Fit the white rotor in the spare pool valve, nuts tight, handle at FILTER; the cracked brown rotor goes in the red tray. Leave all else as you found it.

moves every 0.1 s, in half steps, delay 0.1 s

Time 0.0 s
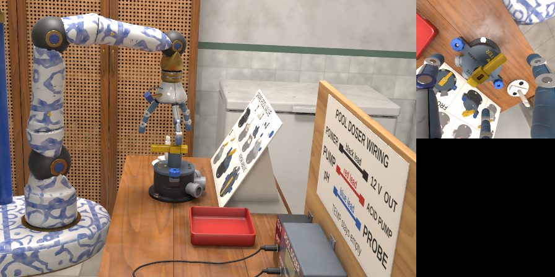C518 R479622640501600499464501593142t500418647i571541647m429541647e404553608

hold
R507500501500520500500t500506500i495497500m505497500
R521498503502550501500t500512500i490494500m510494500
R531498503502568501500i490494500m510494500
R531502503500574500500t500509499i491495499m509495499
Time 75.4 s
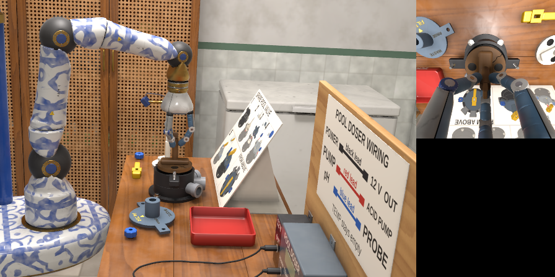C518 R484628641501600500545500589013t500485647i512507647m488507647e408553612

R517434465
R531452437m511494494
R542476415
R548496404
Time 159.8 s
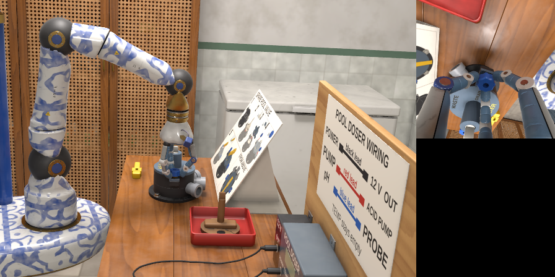C518 R485644620500600501401500513028t500479647i519511647m480511647e409553609

R500502500499564502500t500513494i480488490m519489490
R501500498500592500500t500514493i480489489m519489489
R501498498500600500500t500515493i478489488m520488489
R500498500499600502500t500516493i477488487m520488488
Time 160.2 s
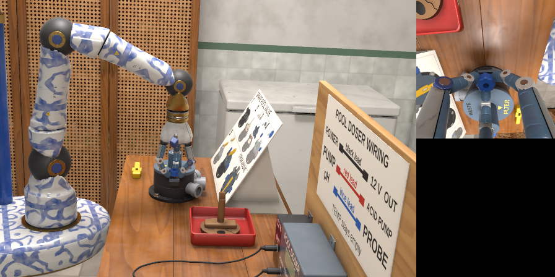C518 R485644620500600501420500560025t500480646i518510646m483510646e409553610

R500498500499600502500
R500498500499600502500
R500500500499602502500
R500500500500600500500
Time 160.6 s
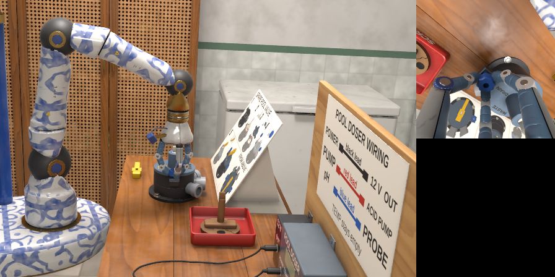C518 R485644619500600500483500599024t500480646i518510646m483510646e409553610

R500498500500600500500
R500498500499602502500
R500500500499602502500
R500498500500600500500
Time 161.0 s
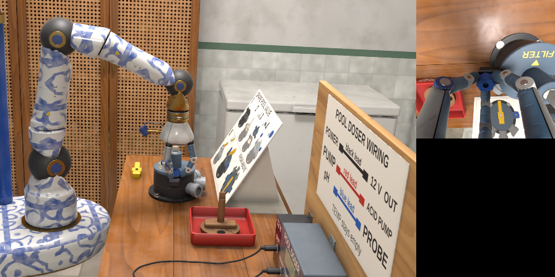C518 R485644619500600500556501583024t500480646i518509646m483510646e409553610

R500498500500600500500
R499500502500600500500
R499498502500600500500
R500498500500600500500t500516492i477489487m520489489
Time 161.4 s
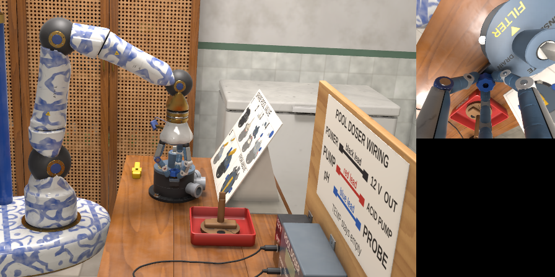C518 R485644619500600500598500521024t500480646i518510646m483510646e409553610

R502500501502602501500
R502500501502602501500
R502498501499600502500
R502498501499600502500
